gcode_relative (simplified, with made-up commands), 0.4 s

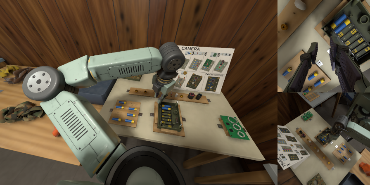R 579 -47 117, 20 -1 -98, -68 -72 -13, 24. Base. Camera 236 12 489, 69 10 -71, 15 -99 0

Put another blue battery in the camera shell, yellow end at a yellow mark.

G91 G1 X5.1 Y90.5 Z1.9 A-4.9 B6.4 C48.5 S24.5
